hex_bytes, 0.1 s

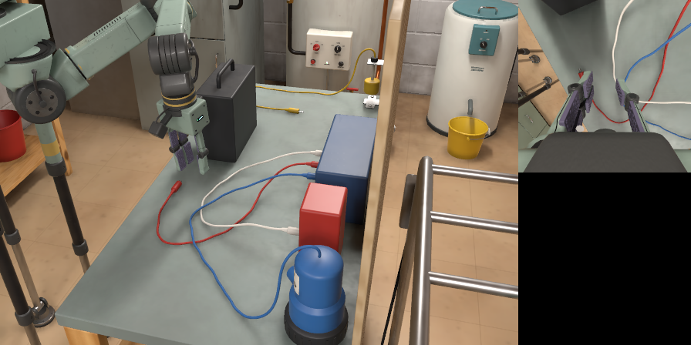R -149 609 939, 7 99 10, 83 0 -56, 38. Base. Camera 694, -1 56 83, 100 2 0

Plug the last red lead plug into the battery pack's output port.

7C477080580A810729AEC800800800
